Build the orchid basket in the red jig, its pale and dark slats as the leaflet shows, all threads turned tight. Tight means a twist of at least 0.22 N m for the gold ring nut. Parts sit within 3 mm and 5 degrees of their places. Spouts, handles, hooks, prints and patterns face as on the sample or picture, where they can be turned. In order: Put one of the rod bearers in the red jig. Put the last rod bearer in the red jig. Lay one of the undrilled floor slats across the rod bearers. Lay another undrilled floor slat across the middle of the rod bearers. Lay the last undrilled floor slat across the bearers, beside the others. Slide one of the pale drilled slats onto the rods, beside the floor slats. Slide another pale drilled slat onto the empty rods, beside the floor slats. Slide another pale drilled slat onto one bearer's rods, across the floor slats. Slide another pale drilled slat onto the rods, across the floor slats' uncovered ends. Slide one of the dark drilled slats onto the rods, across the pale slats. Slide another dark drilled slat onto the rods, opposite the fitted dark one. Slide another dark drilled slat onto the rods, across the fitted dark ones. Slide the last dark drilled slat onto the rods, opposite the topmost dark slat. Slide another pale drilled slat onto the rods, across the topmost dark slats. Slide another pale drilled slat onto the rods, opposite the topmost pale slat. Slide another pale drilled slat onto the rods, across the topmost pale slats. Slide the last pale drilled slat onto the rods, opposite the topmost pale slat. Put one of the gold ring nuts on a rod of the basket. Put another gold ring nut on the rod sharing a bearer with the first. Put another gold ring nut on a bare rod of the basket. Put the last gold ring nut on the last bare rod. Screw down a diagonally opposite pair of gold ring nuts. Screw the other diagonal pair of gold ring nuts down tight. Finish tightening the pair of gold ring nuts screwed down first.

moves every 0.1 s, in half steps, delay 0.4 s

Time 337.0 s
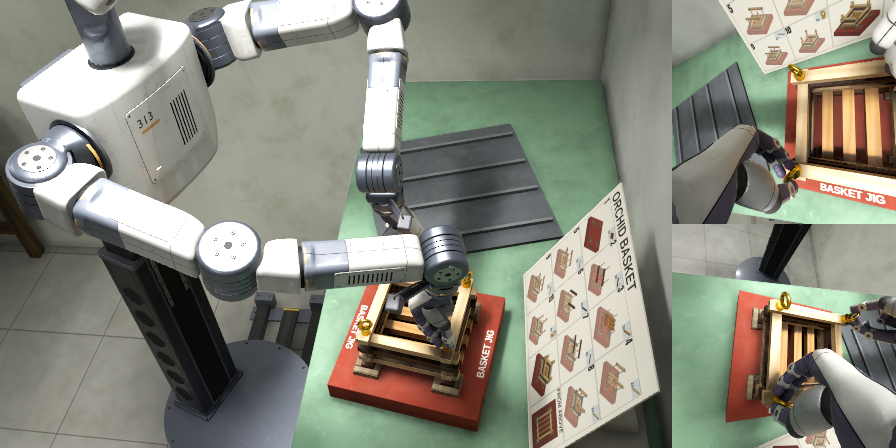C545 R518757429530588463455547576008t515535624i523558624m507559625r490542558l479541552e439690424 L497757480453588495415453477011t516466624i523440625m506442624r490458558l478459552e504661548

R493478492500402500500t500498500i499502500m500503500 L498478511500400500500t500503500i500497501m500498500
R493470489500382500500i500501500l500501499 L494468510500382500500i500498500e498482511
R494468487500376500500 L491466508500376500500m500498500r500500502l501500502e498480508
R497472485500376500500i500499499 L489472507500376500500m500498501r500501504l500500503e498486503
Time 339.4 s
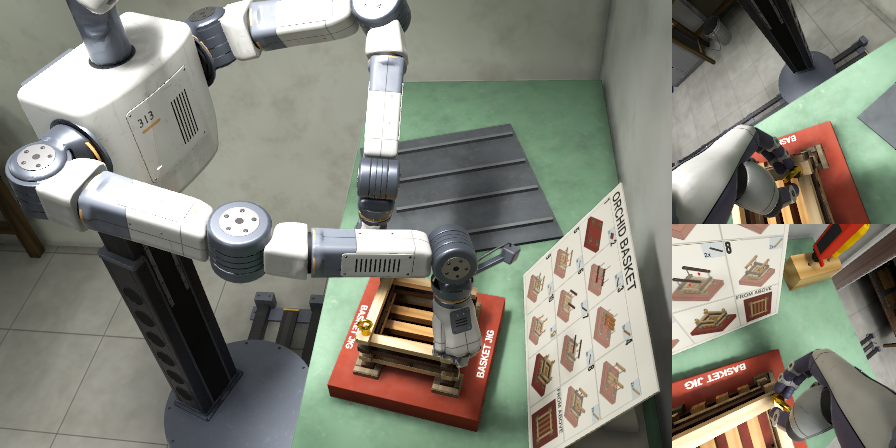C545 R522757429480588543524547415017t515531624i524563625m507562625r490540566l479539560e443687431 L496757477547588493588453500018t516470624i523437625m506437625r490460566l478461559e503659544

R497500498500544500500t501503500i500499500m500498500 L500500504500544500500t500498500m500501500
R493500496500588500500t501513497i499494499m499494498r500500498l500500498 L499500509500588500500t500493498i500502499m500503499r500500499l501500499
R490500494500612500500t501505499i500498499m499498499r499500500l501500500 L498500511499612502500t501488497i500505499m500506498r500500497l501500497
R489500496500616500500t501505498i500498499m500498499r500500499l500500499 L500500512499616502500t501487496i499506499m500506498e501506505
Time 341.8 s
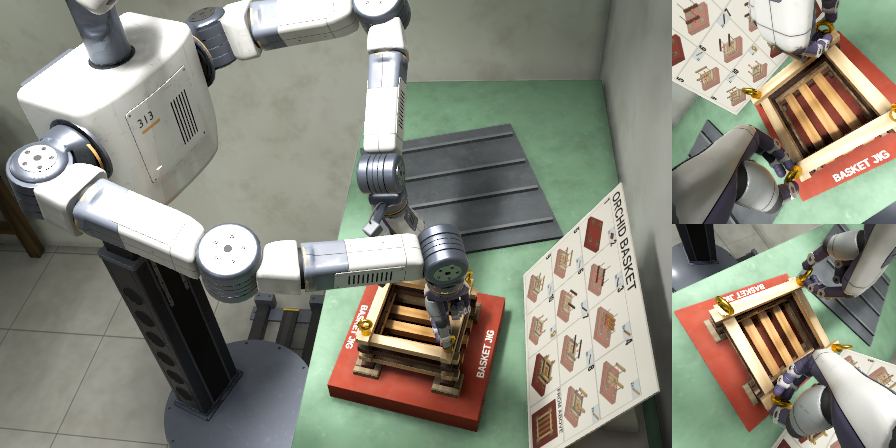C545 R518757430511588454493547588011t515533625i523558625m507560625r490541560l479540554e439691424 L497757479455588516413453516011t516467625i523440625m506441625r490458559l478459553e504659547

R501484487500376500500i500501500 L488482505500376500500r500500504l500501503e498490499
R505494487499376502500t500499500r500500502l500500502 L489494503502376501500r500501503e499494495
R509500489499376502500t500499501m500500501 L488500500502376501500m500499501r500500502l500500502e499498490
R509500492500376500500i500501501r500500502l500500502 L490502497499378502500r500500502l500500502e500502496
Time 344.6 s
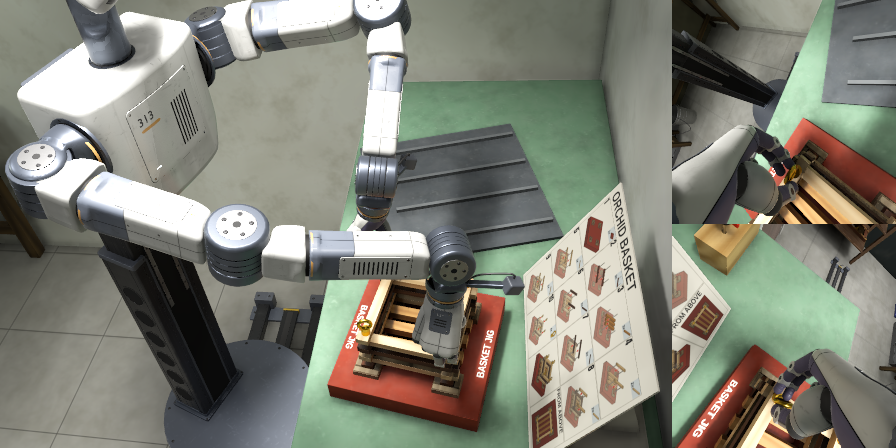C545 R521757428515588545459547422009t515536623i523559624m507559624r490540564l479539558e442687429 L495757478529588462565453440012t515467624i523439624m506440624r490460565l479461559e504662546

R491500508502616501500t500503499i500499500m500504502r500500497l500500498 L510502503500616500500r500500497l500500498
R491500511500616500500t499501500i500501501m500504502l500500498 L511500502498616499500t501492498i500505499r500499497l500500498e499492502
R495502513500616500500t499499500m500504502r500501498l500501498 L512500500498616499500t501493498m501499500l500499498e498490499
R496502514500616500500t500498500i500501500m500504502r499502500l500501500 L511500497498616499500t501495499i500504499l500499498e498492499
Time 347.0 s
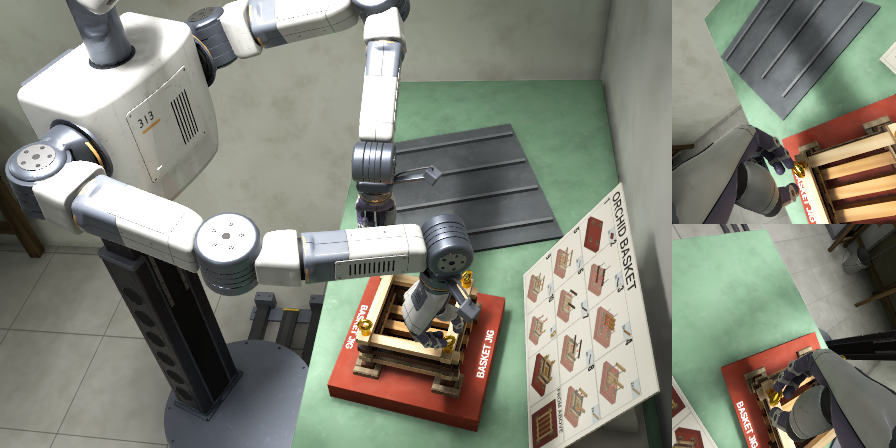C545 R520750427542588522416547473018t515531624i524564626m506564625r490540566l479539560e440685423 L495750479495588453504453412018t515470625i523437625m506437625r490459564l479462557e503656548

R511502504500378500500 L500504488500380500500l500499501
R510518506498388499500 L502518489499388502500l500500501
R508534507498404499500 L501532491499404502500
R504540505 L500538496
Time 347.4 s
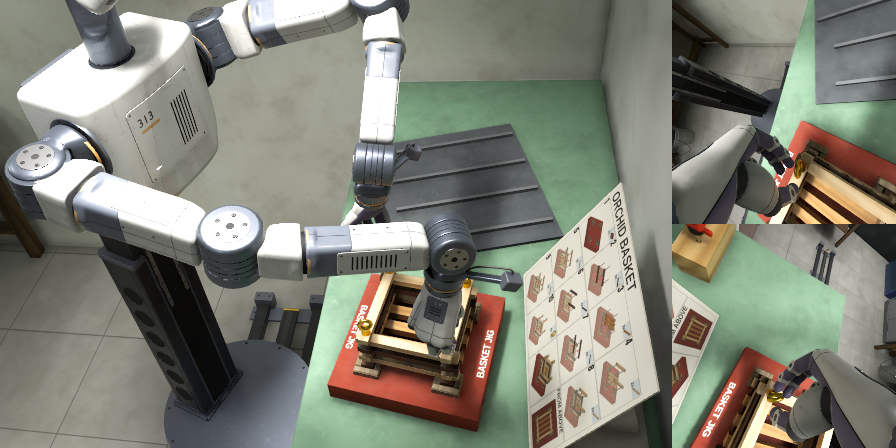C545 R521750428513588546463547420018t515531624i524564626m506564625r490540566l479539560e441684426 L495750477532588464568453444018t515470625i523436625m506437625r490459566l479461559e503655547

R502534501500488500500 L500534500500488500500
R501520498 L499520502
L499508502500506500500
hold
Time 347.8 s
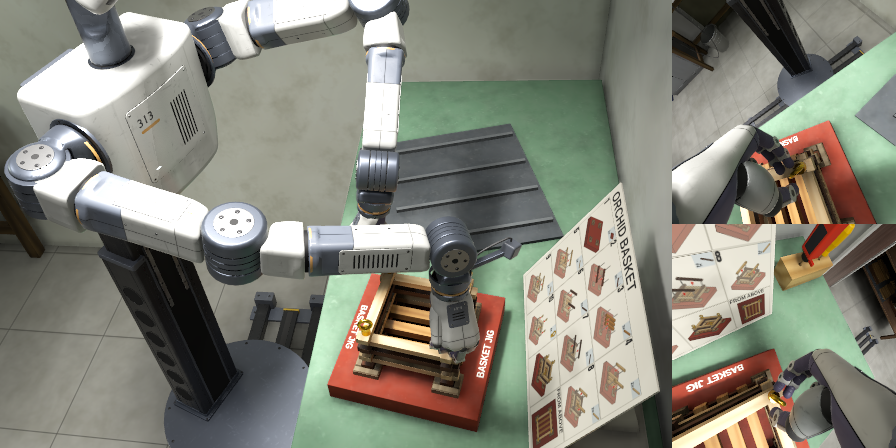C545 R521754429480588543524547415018t515531624i524564626m506564625r490540566l479539560e442684428 L495754476546588493589453501018t515470625i523436625m506437625r490459566l479461560e503656545

R497500501 L500500500
hold
hold
hold
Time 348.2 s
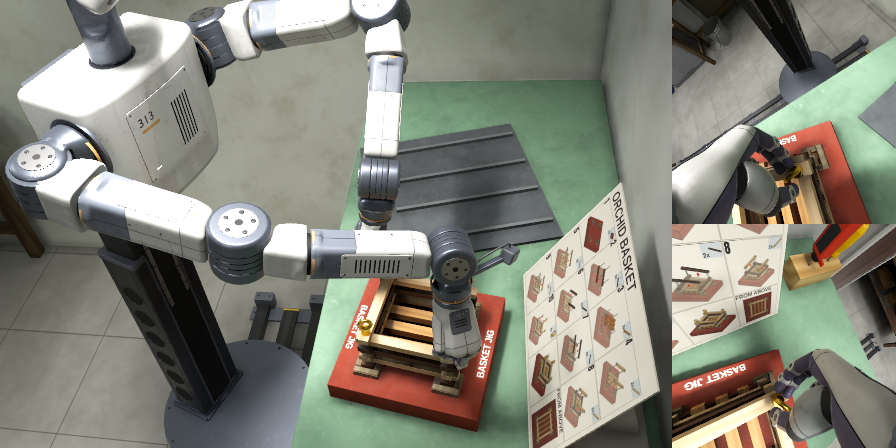C545 R522757429480588543524547415018t515531624i524564626m506564625r490540566l479539560e443687430 L495757477546588492589454500018t515470625i523436625m506437625r490459566l479461560e503658543

R498500496500544500500t500503499i499497499m500498499 L500500504500542500500t500497499i500501500e500498500
R494500494500586500500t501513497i499492498m500493498r500500498l500501498 L497500510501586498500t500493498i500503499m500502499r500500499l500500499
R490500494500614500500t501505499i499497499m500497499r499500500l500501500 L497500512501614498500t501488496i499505498m500505498r500500497l501500497
R489500496500616500500t502515495i499493498m499494497r500500498l500500498 L500500512500616500500t501487496i499506498m500506498
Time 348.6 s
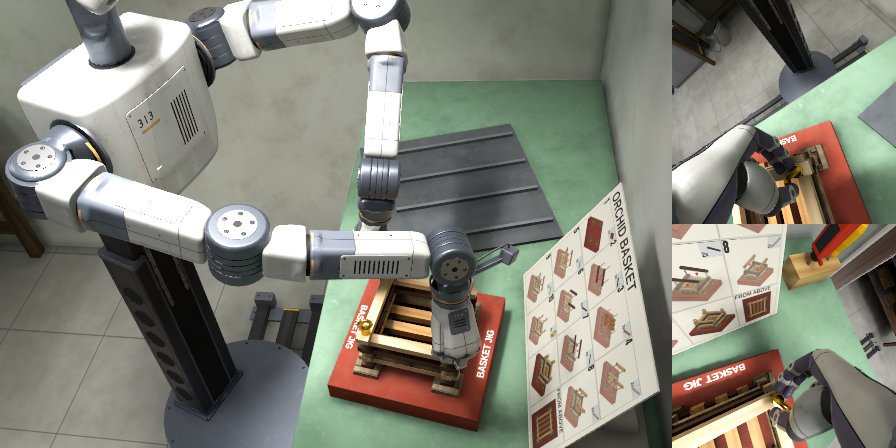C545 R521757429481588543523547415018t515531624i524564626m506564625r490540566l479539560e442687429 L496757477546588492589454500018t515470625i523436625m506437625r490459566l479461560e503658543

R487500495500616500500t502516494i499494498m499494497r500500497l500500497 L503500511500616500500r500500497l501499497
R488500497502616501500t502514494i499495498 L504500509500614500500t501490497r500500497l501500497
R486500501502616501500t501512496i499495498r500500497l501501498 L507500508500616500500i499506499l500500498e500496504
R486500504502616501500t501513496i499493498m500495499r500500497l501501498 L509500508500616500500m500501500r500500497l500500498
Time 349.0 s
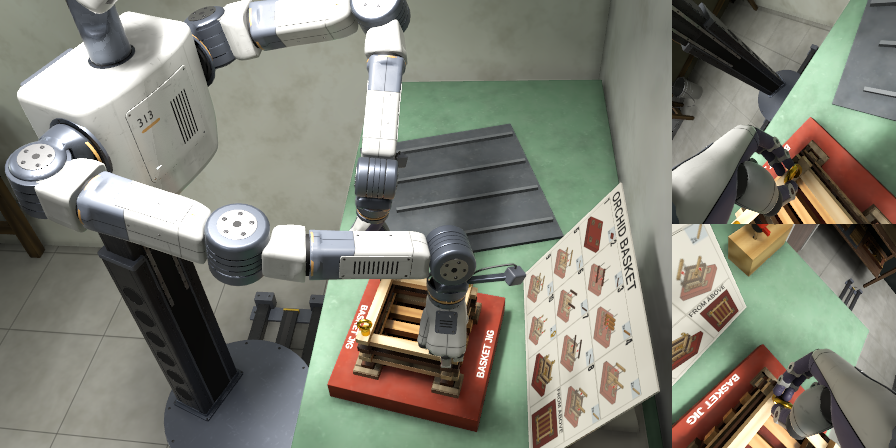C545 R521757428506588547475547415009t515535623i523558624m506560624r490540565l479540559e442687429 L495757477536588469575453454011t515465623i523439624m506440624r490459564l479461558e503659544

R489500507500616500500t501510497i500495499m500497499l501501498 L510500506500616500500t502490497l500500498
R491500508500616500500t500506498i500497499m500499500r500500497l500500498 L511502504500616500500t502489497i500507498m500501500r500499497l500499498
R494502510500616500500t500504499i500499500m500500501r500501497l500500498 L511502502500614500500m500501500l500499498e499492502
R496502511502616501500t499501500m500501501l500500498 L512502500498616499500t502490497
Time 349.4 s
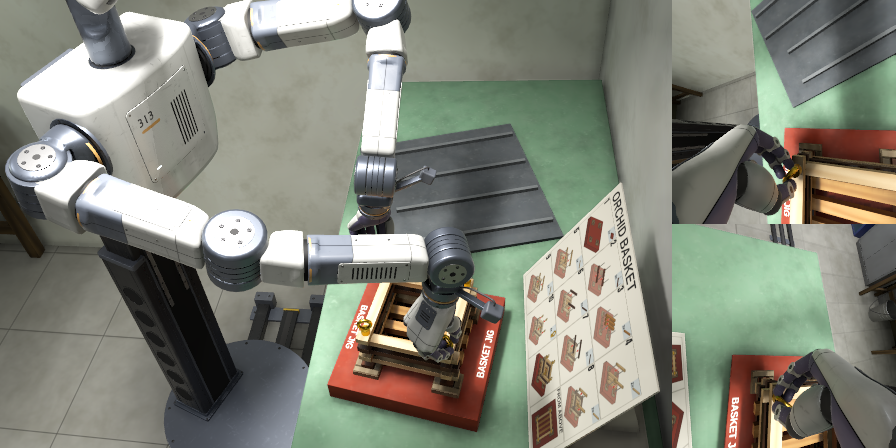C545 R520757428537588529423547457005t515538622i523557624m506557623r490540562l479540555e441688427 L495757478504588453522453414008t515464623i523439625m506443623r490460561l479461555e504660546

R499502513502616501500t499500500i499500500m500501501l500501499 L512502495498616499500t502492498i499504499m500499501r499499498l500499499
R502502513501616498500i500501500r499502500 L512502495500616500500t501494498
R504500514500616500500i500500501r500501501l500500501 L511502493500616500500t501495499i499503499m500498501r499499499l500499499e499496497
R505500512500616500500r500500502l500499502 L509502492500616500500t501497499i499502499r500499500l500499500
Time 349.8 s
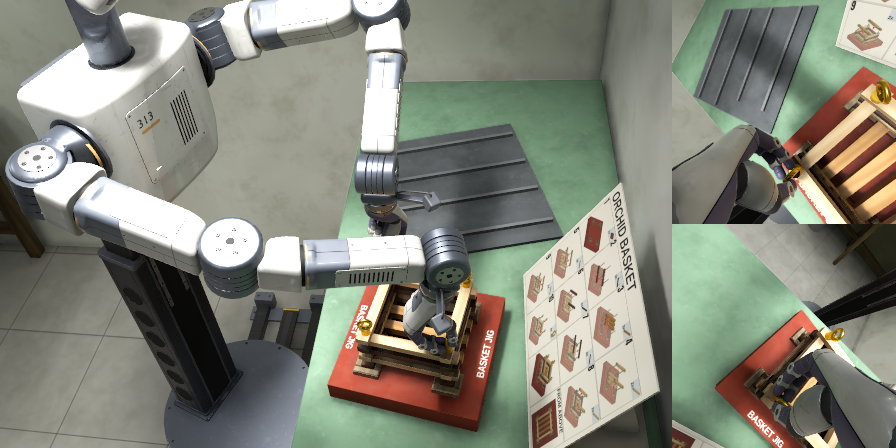C545 R519757428547588495415547523006t515537623i523557624m506558624r490540558l479541553e440689425 L495757480470588463456453423007t515464623i524439625m506444623r491459558l479460552e504659547

R507500511500616500500t500502500 L506500490498616499500t501497500m500498501r500500501l500500501
R508500509501604498500t500501500 L505500491498602499500t501498500i500501500
R505496503501534498500t500501500m500499500r500500499l500500499 L502496497500534500500t500499500m500500499
R498490496500456500500t500500499i500502500m500501500l500501499 L500490504500456500500t499500499i500499500m500500499r500500499l500500499e499490502
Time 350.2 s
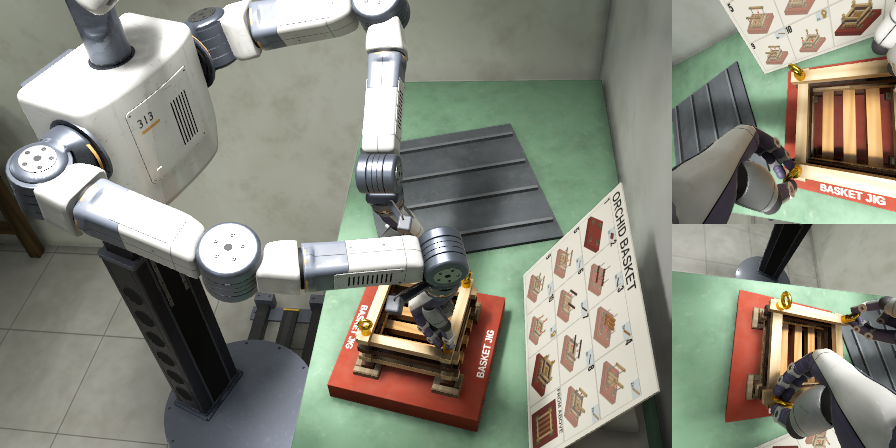C545 R518757429530588464455547576009t514535624i523558625m506560625r490542558l478541553e439691424 L497757480453588495415453477009t515465624i523440625m506443624r490458556l478459551e504659547

R493478492500400500500t500498500i500504500m500503500 L497478510500400500500t499502499i500497500m500498500e498484503
R493470489500382500500 L494470510500382500500i500498500e498480508
R494466487500376500500t500498500 L491466508500376500500t500502500r500500501l501500501e498482508
R496470486500376500500 L489470507500376500500t500502500m500498500r500500503l501502503e497484505
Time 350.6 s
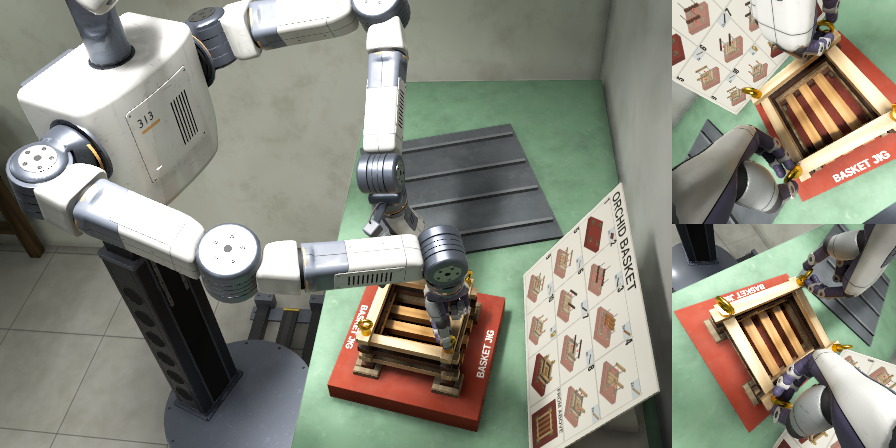C545 R518757430511588455493546588010t514534624i523557625m506560625r490541559l478540553e439691424 L497757479456588516413453516010t516466624i523440625m506442624r490458557l478459552e504659547

R501484487500376500500i500501500r500500501l500499501 L490482506500376500500t500501501m500498501r500501503e498488503
R505494487500376500500t500499500r500500502l500500502 L489494503499376502500t500501501i500499501m500498501r500501506l500501505e499498497
R509500489500376500500i500502500l501498505 L488500500499376502500r500501505l500500503e500502496
R509500492499378502500t501499501r500500502l501499504 L488502497501378503500m500499500e500502493
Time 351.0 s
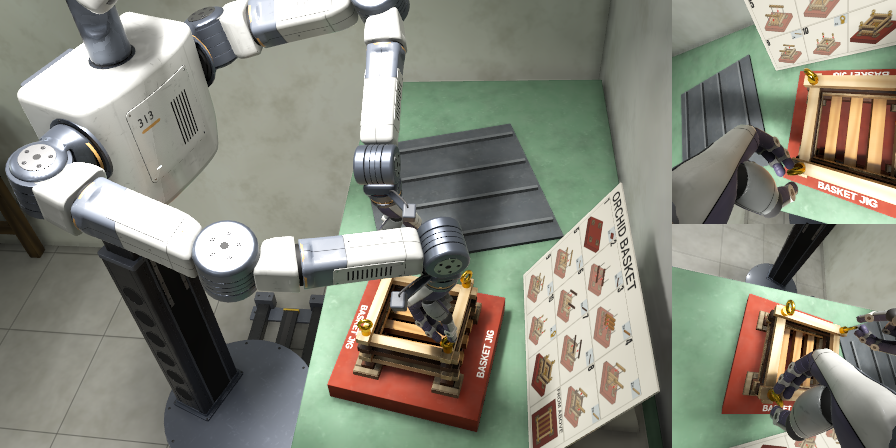C545 R518752429537588471440547565015t514532624i523561625m506563625r490541558l478541553e439688422 L496752480456588484422453459014t515468624i523438625m506440624r490458556l478459551e503655548

R511500493498376499500r500500502l500500502 L489500496502376501500r500500502l501500502
R511500493498376499500i501500500m500501500r500500502l500500502 L491500492500376500500r500500502
R512500495500376500500r500500502 L492500491500376500500r500500502
R513500501500376500500r500500502l501499502 L494500490500378500500l500500502
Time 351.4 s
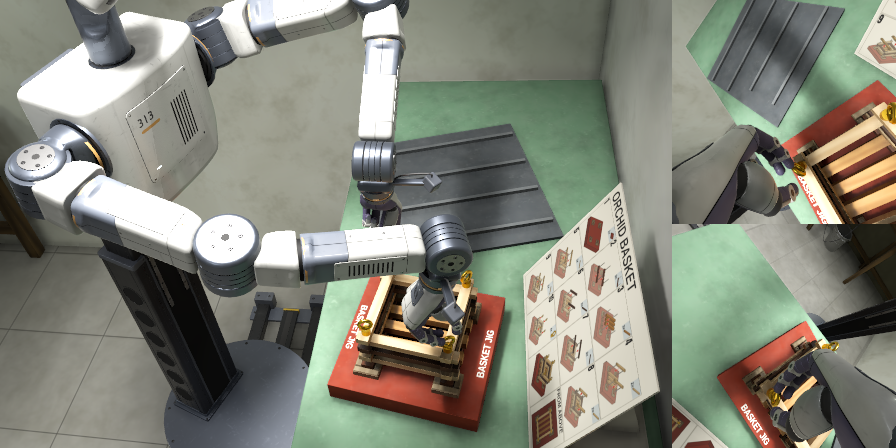C545 R519750428546588513412547491016t514531624i523563625m506563625r490541560l478540556e440685423 L495750479486588454486453413017t515469625i523437626m506438625r490460563l478460556e503654548

R514500504500376500500r500500502 L497500489500376500500e497490489
R513504505498378499500r500500502 L500502488500378500500e495484485
R510518506500388500500 L502518489499388502500e498500487
R508532507500404500500r500499501 L501534491499406502500e505526496
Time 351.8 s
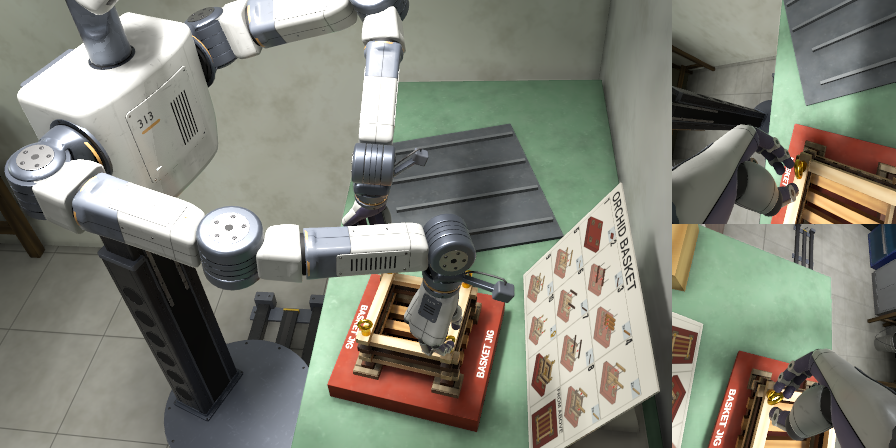C545 R521750428522588542447547429018t515531625i524563625m506564625r490541563l478539559e441684425 L494750478523588459555453431017t515469625i523437626m506437625r490460565l479460558e503654547

R504538505r500499501 L502540497e507536500
R502534501498488499500 L502534501500488500500e504526500
R500522500 L499520502t500501500e502516497
R498508499500506500500
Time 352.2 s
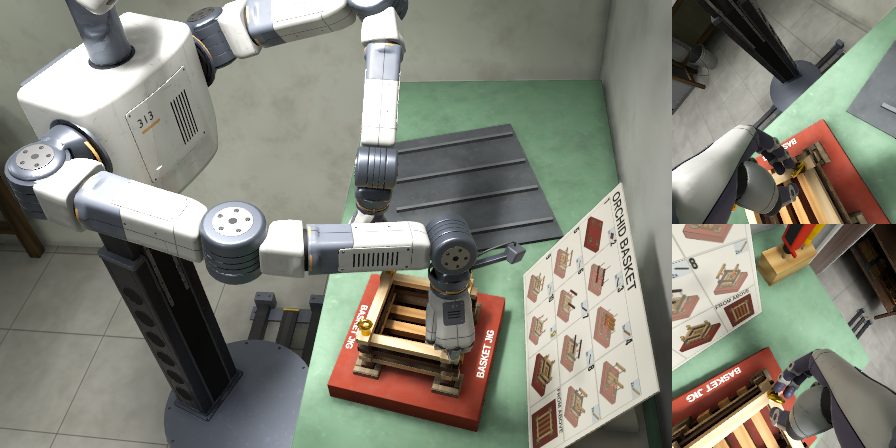C545 R521752429486588545513547413018t515531625i524563625m506564625r490541565l479539559e442683427 L495752477545588487588453490017t515469625i523437626m506437625r490460566l478461560e502653544

hold
L500500500
hold
hold
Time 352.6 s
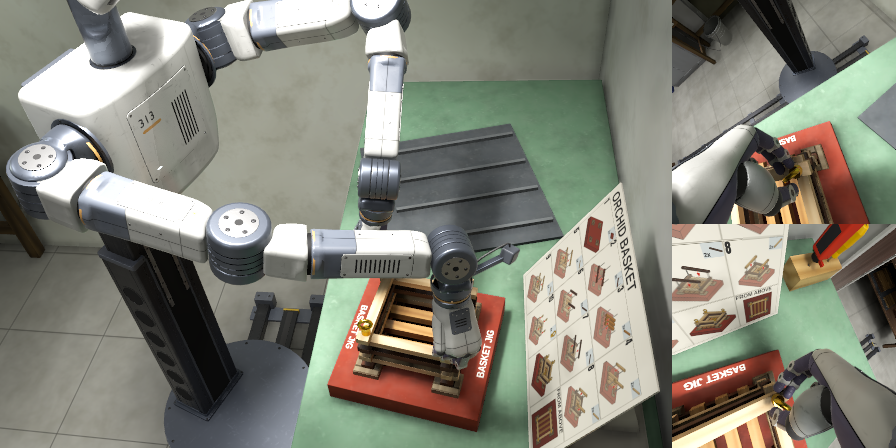C545 R522757429480588543524546415018t515531625i524563625m506564625r490540566l479539559e443687430 L496758477546588493589454501018t515470625i523437626m506437625r490460566l478461560e503658543

R498500496500542500500t500503500i500497500m500497500 L500500504500544500500t500498499i500502499
R494500494500586500500t500507498i499497499m500497499 L499500509500588500500t501494499i500504499m500502500l500500499
R490500494500612500500t500502500i500498500m500497500 L500500512500614500500t501489497i500506498m500504498r500500497l500500498
R488500497500616500500t501509498i499497499m500498499r500500499l500500499 L502500513500616500500t501486496i499507498m500506498l501500497
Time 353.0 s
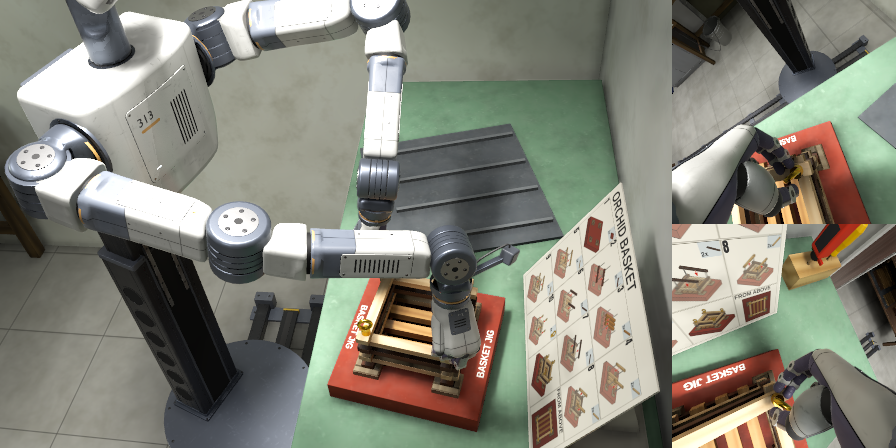C545 R521757429481588543523547415018t515531625i524563625m506564625r490540566l479539559e443687430 L495758477547588493588453500018t515470625i523437626m506437625r490460566l478461560e503658543

R487500495500616500500t502515495i499494498m500495498r500500497l500500497 L503502511500616500500r500500497e500498507
R487500499500616500500t502512496i499496498m500496498l501500497 L504502509500616500500t502490497i499507498m500503499r500500497l501499498
R486500501500618500500t501508497i500497499m500496498r500500497 L507500508500616500500t502490497i499508498r500500497l501500498
R486500504500618500500t500506499r500500497l501501497 L509500505500616500500t502489497r500500497l500500498
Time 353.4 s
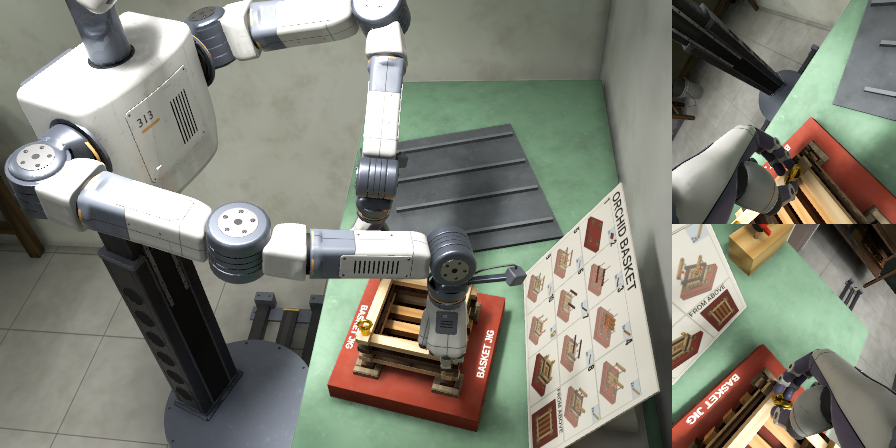C545 R521757428506588547476547415013t514533624i524560625m506561625r490540566l479539559e443687430 L495757477536588469575453454011t515466624i524439625m506440624r490460564l478460558e504660545

R490500506502616501500 L511502504500616500500t502490497r500500497l500500498
R491500508502616501500t499504499i500499500m500499500r500500497l500500498 L512502503498616499500t502492497i499506498l500500498e499490502
R494500510502616501500t499501499i500501501m500501501r500500497l500500498 L511502502498616499500t502494499i499505499m500499501r500499497l500499498
R496502511500616500500t499500500r499501498l500501499 L510502499498616499500t502495499i499504499m500498501l500499498
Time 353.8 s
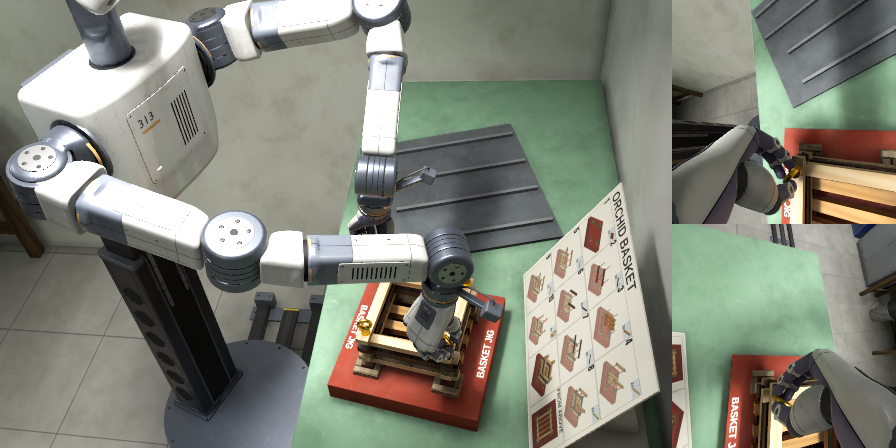C545 R520757428538588529423547457006t516538623i523557624m506559624r491540562l479539556e441688427 L495757479504588453522453414008t515465623i524440625m506443623r490460561l479460555e504660546

R497502512500616500500r499502500l500501500 L511502497500616500500t501496499
R499502513500616500500 L510502494500616500500t501497499i500503499m500498501r499498500
R504500514501616498500r500501502l500500502e495514497 L509502492500616500500t501498499i500502499m500498501r499499502l500500501e497494498
R506500513501616498500t500502499r500500502 L508500491500616500500t501498500r500500503l500501502
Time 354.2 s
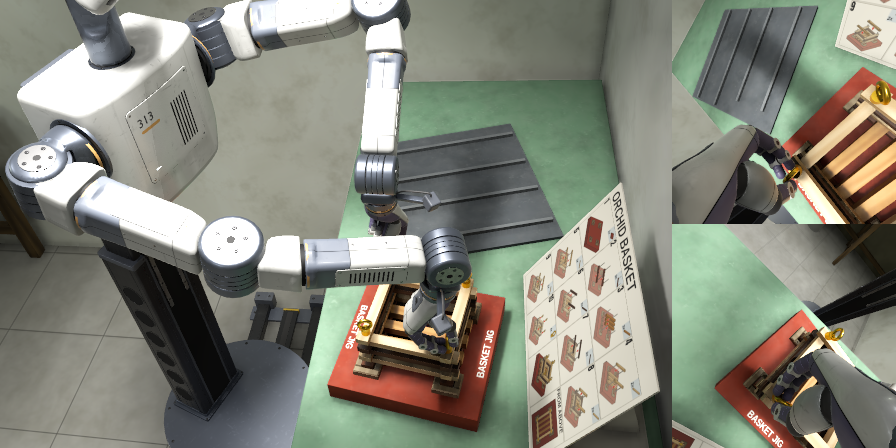C545 R519757428547588495415547523008t515536624i524558625m506560624r491540559l479540553e440689425 L495757480470588463456453424009t515465624i524440625m506443623r490459558l479459553e504659547

R507500511501616498500i500501500r500499503l500499502 L506500490500616500500r500501503l501501503
R508500509500602500500t500501499 L503500490498602499500
R502496504500534500500t500501500i500500501r500500499l500500499 L502496497498534499500t500499499i500501500r500500499l500499499
R497488498500458500500t500499500i500501500m500501500 L500490504500456500500t500501499i500499500m500499500l500500498e499492502
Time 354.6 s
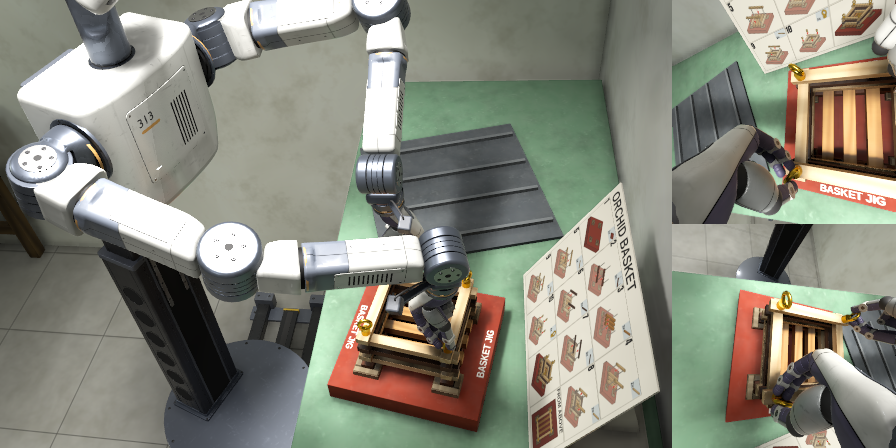C545 R518757429530588463455547576010t515535624i524558625m506561625r490542560l478540554e439691425 L497758480453588495415453477011t515466624i524441625m506441624r490458558l478459552e504659547

R493478492500402500500t500498500i500503500m500504500 L497478510500400500500t500502499i500498500m500498500l500500498e498484503
R493470489500382500500m500502500 L493470512500382500500r500499499l500500499e498480508
R495468485500376500500t500497500r500500502l500500502 L491466511500378500500t500501500i500498500r500500501l500500501e498482508
R497472485500376500500i500501500l501499502 L491470508500376500500i500498500m500499500r500501504e497484505
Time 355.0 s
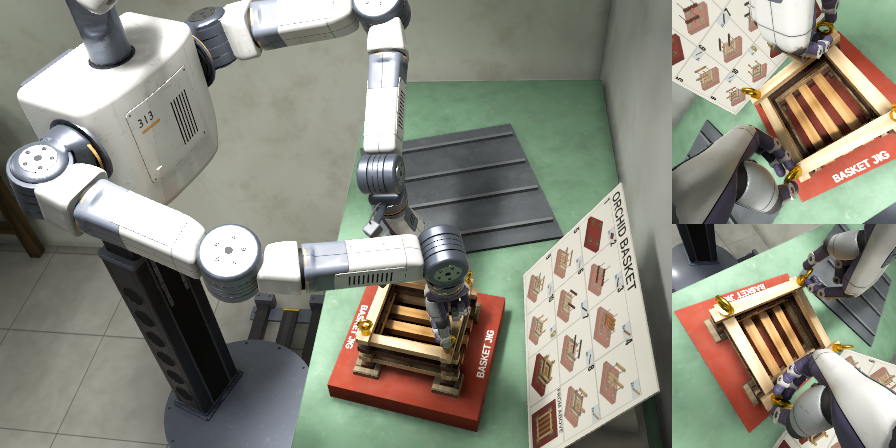C545 R518757430511588454493547588011t514533624i524559626m506560625r490541561l478540555e439692425 L497757479456588516413453517012t516467624i524441625m506440625r490459560l478459554e504659547

R501482487500376500500t501499500i500501500r500499503l501499503 L488482505500376500500t500501501m500499501l501501505e498494499
R504494489499376502500m500501501r500499503l501499503 L487494502500376500500m500499501r500501504e499498497
R507498488499376502500r500500502l500500502 L489500498499376502500r500500504l500500503e500502496
R509500492500376500500r500500502l500500502 L490500497499376502500r500500502l500500502e500502493
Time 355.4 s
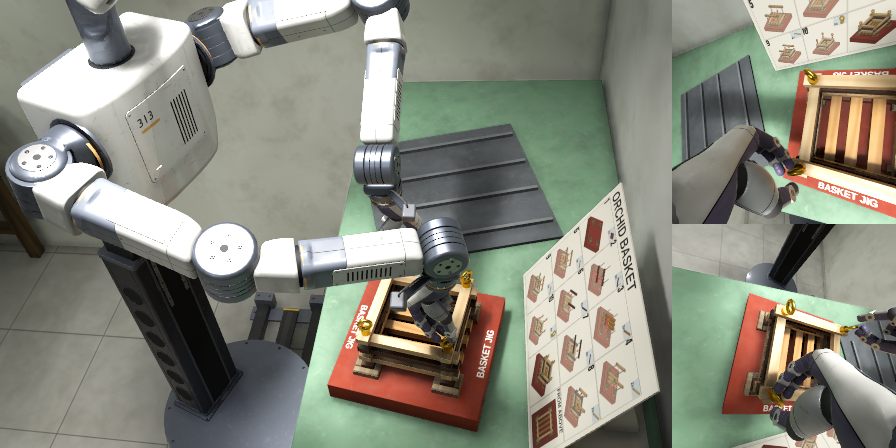C545 R518752428540588475434547558016t514531624i524562625m506563625r490541561l478540555e439689423 L496752480457588480426453451016t515469624i524438625m506438625r490459559l478460553e503656548

R509500492500376500500r500500502 L491500495499376502500r500500502l500500502e500502493
R512500495500376500500 L490500494502378501500e500500493
R514500496500376500500 L492500491500376500500e499500490
R514500499500376500500 L494500490500376500500e498496492
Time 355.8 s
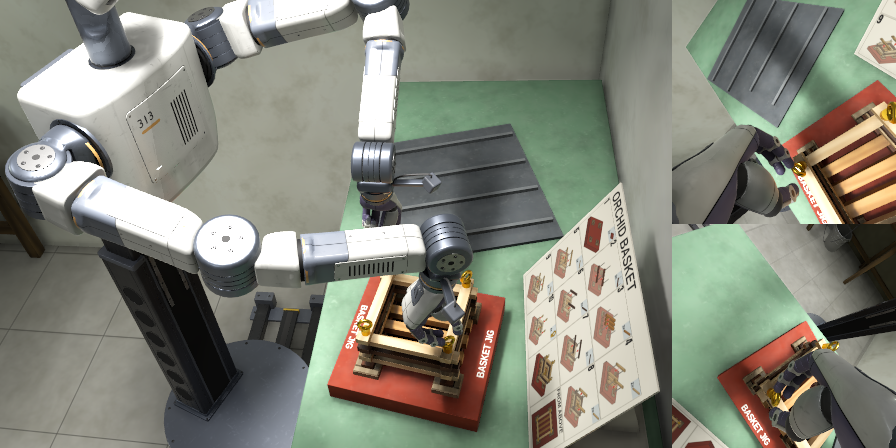C545 R519750428546588512412547490018t515530624i524563625m506564626r490540564l479539559e440686423 L495750479486588454486453413018t515470625i524437625m506437625r490460565l478460558e503655548

R512500503498376499500 L497500489500376500500e498494492
R513502505498378499500 L500502488499378502500e497492489
R510518506500388500500 L500518488499388502500e497496485
R508534507500404500500 L501534491500404500500e501514487
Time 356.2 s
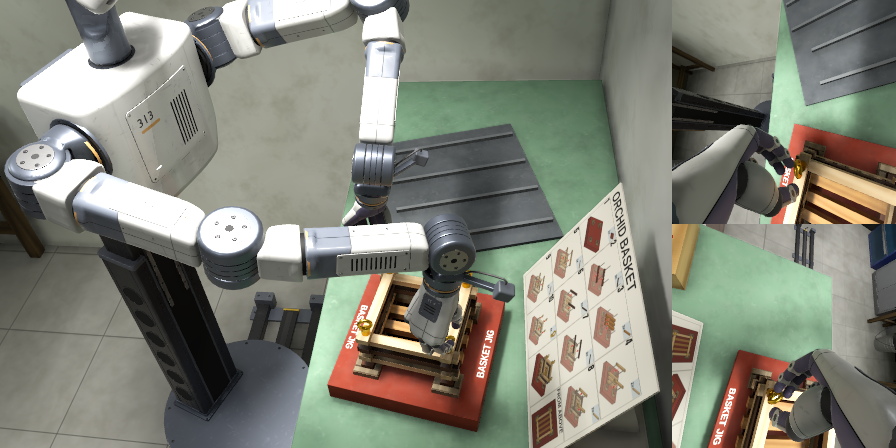C545 R521750428522588542447547429018t515530624i524563625m506564626r490540566l479539560e441684425 L495750478524588459555453431018t515470625i524437625m506437625r490460566l478461559e503655547

R504540505 L500540496500448500500e505530496
R502534501498488499500 L502534501500488500500e507536504
R500520500 L501520503
L499506502498506499500
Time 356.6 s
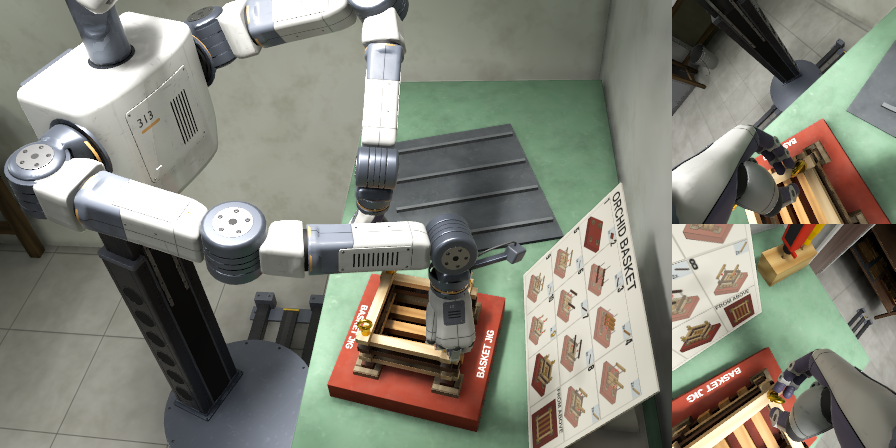C545 R521752429486588545513547413018t515530624i524563625m506564626r490540566l479539560e442684428 L495752477545588487588453490018t515470625i524437625m506437625r490460566l478461559e502653544

R498500499500502500500
R498500499 Li500499501
hold
R501502498500514500500t500505500i500496500m500494500 L502500501502514501500t500494500i500504500m500505500
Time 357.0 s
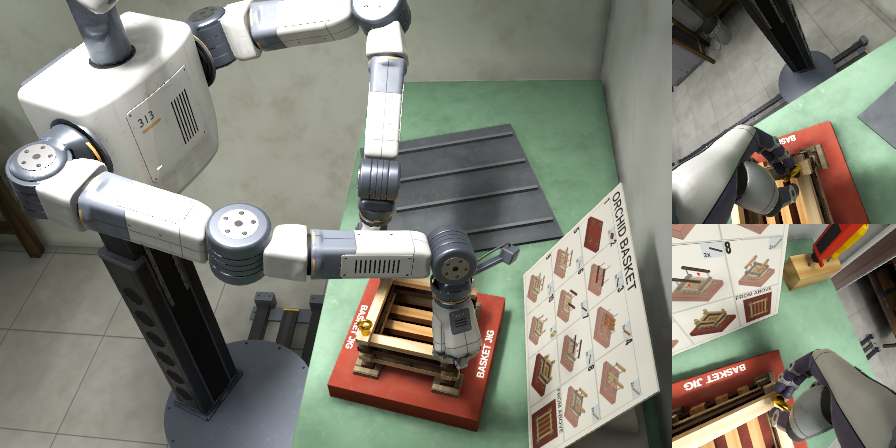C545 R522757429480588543524546415018t515530624i524563625m506564626r490540566l479539560e442687430 L496758477547588493588453501018t515470625i524437625m506437625r490460566l478461559e503659544

R499500497500538500500 L500500504502538501500t500498500i500502500m500501500
R495500497500560500500i500496500 L499500506500558500500t500494499i500504499m500503499r500500499
R494500499500568500500t501512496i499496498m500494496r500500499l500500499 L499502506500568500500t501489497i499506498m500505498r500500497l501500498
R492500498502570501500t503524490i498491496m499488493r500500497l501500497 L500502507500570500500t501485495i499508498m500508497
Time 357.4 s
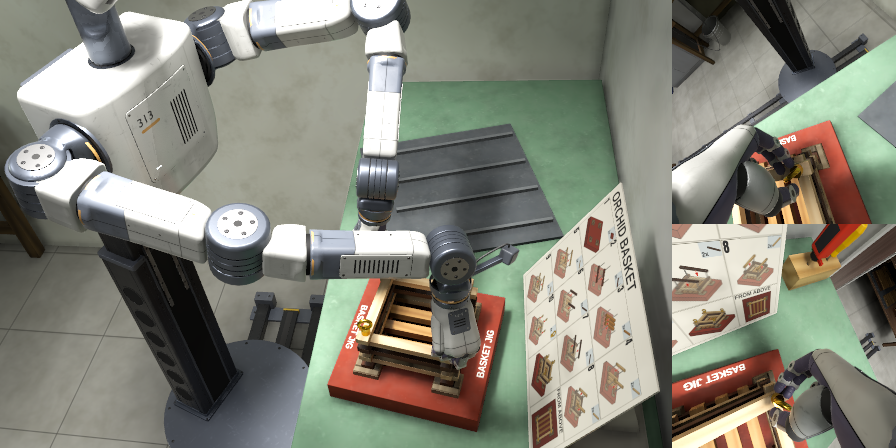C545 R521758429481588543523546415018t515530624i524563625m506564626r490540566l479539560e442687430 L495758477547588492588453500018t515470625i524436626m506437625r490460566l478461559e503659544

R494500499502570501500t503526489i498491496m499486493 L500502507500570500500r500500497l501500497
R495500497500570500500t503526488i499493497m499484492r500500497l501501497 L501502505500570500500i498509498r500500497
R494500499500570500500t503528486i499491496m499481491r500500497l501500497 L503502506500570500500i498509497l500500498
R494500499501570498500r500500497l500500498 L504502505500570500500i498508497r500500497l500500498
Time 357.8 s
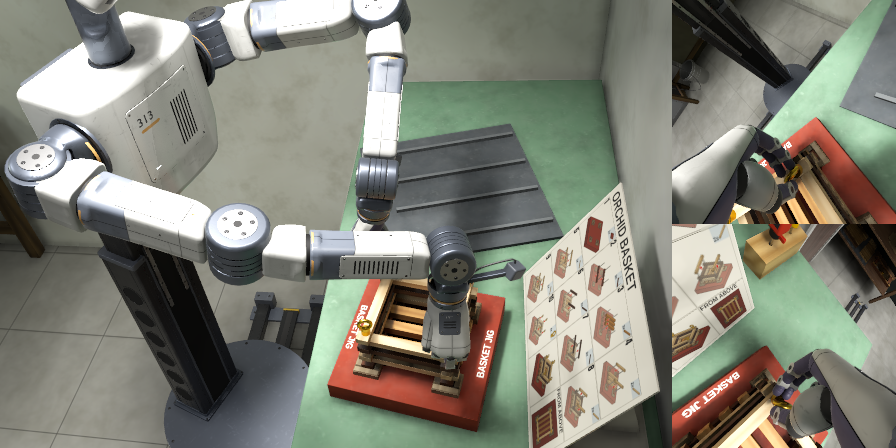C545 R521758428498588547489546412011t515534624i523557624m507562626r490540566l478539559e442687430 L495757477540588476582453467009t516465624i524440625m506443624r490460564l479461558e504660545

R494500499503568499500t502527487r500500497l500500498 L504502505500568500500l500500498e499496497
R496500500503568499500t502526488i498492497r500500497l500500498 L507502504498568499500m500501499r500499497l500499498
R495500501501568498500t502525488i498493497m500482492l500501498 L507500504498568499500
R494500503501570498500t501524489m500483492r500501498l500501498 L507502504498570499500r500499498l500499498
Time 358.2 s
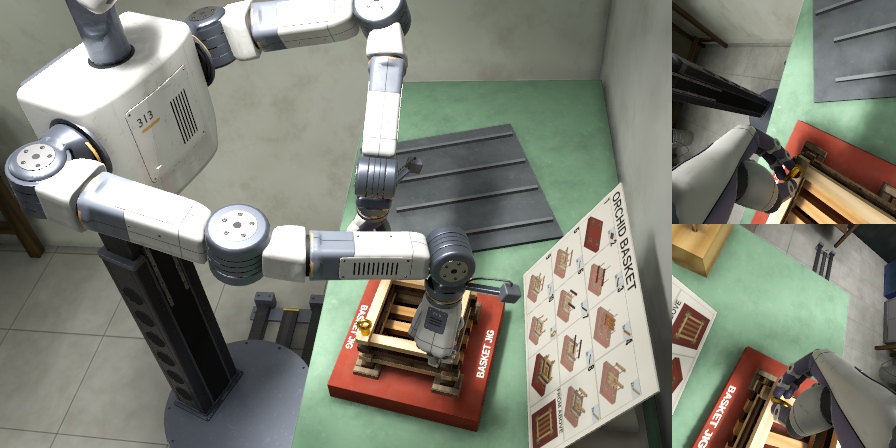C545 R520758428519589542450546426007t516537623i523554623m506563626r490540561l479539555e442688430 L495757478524588460558454433007t515464624i524440626m506445623r490460561l479460556e504662546

R495500501501570498500t501523490i499494498 L507502504500570500500
R496500502501570498500m499484493r500501499l500501499 L508502502500570500500
R496500502501570498500t501522491r499501499l500501499 L508502502498568499500t502487496m499502500r499499499l500499499
R498500503501570498500t500521491i500495498 L506500501498568499500
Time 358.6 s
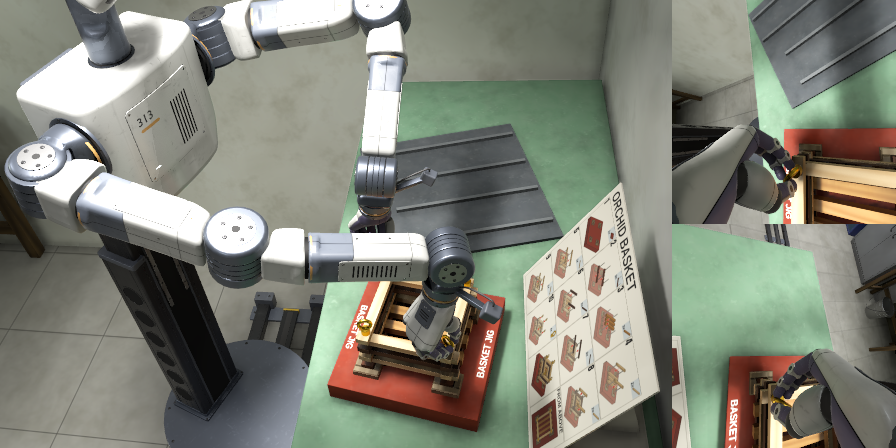C545 R520758428536589529423546456007t516537623i522554623m506563626r490540558l479540553e442688429 L495757479504588453523453414007t515464624i523440625m506445623r490459558l479459553e504661546

R498502503501568498500r499501499l500501499 L506502501500568500500e499492502
R499500506499568497500t501520492i500496498m499485493r500501499 L507502500500570500500r500498499
R499500506499570497500t501519492r500502499 L507502500500570500500
R500500507499570497500 L508500498499568502500
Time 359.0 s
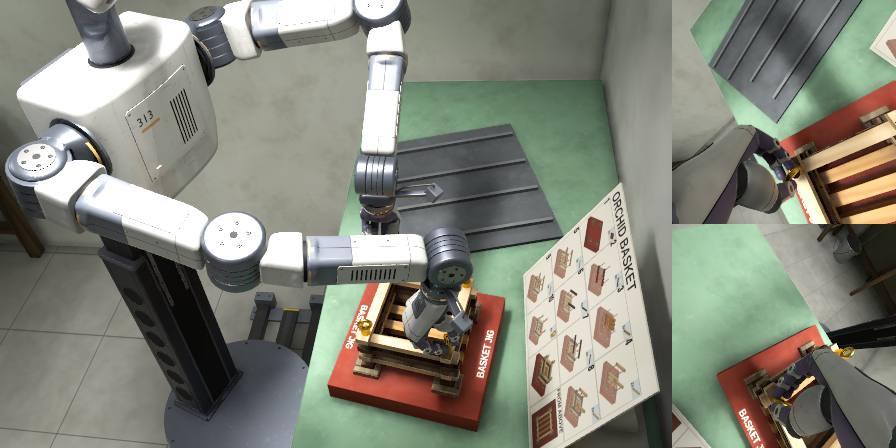C545 R519758428545589510411546496007t516536623i522554623m507563626r490541557l478541551e441689428 L495758479483588456481453414007t515464624i523440625m506445623r490458557l478459552e504661547

R501500505499570497500t501520492 L508500498499568502500
R503500506499570497500t501522491i499495498m499484493 L506502497497570501500
R503500506499570497500t501523490m499483492 L506502497498570499500t501488497e499492502
R503500506498570499500 L505502496500570500500
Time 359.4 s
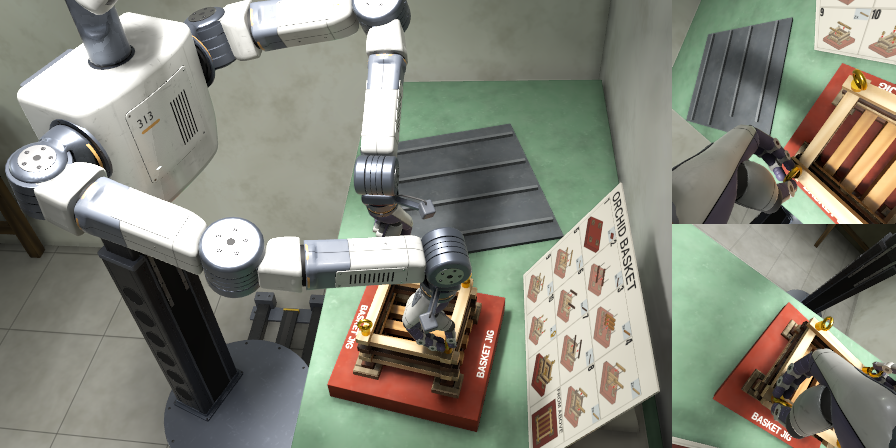C545 R518758428545589491417546531007t515536623i523554623m506563626r490542556l478542551e440690426 L496758480467588467448454428007t515465624i523440625m506446623r490457556l478458551e504660547

R505500507498568499500 L505500496500568500500t501489496m501500500
R505502507498568499500 L506502494499570502500t501490496i500506498m501499500
R506502506498570499500 L506502494499570502500t501492497
R508500507498570499500 L504502493499570502500m500499500
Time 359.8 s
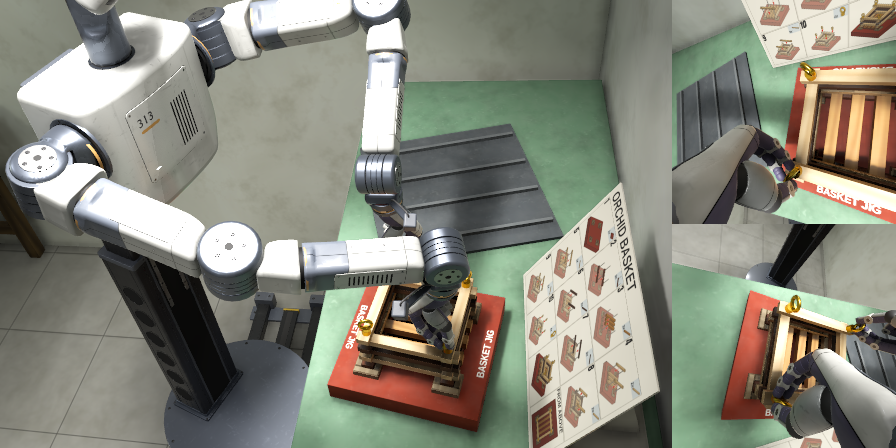C545 R518758429537589471440546565007t515537623i523554623m506563626r490543556l478542551e440691425 L496758480456588485422453459007t515465624i523440625m505446623r490457556l478458551e504660547

R508500507498570499500 L502500492500568500500t501488496i499507498m499501499
R507500504498556499500e500492496 L501500494500554500500t501487496m499502499e502496497
R505500503498530499500 L500500496500530500500t501486496i498508498
R503500502 L501502498
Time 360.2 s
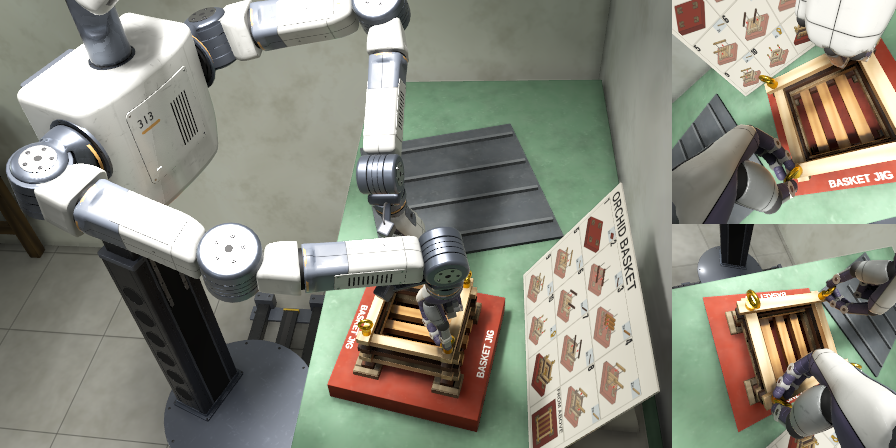C545 R518758430517589457480546587007t515536623i523554623m506563626r490543556l478542551e439692425 L497758480454588510412453504007t515465624i524440625m506445623r490457556l478458551e504660547

Rt503523490i499498499 L502502501499502502500
L502502501t500487496i499508497
Lt500489497i499507498m501499501
R502500501498496499500t502518493m499487494 L502502501502502501500t499491497i500506498m501498501
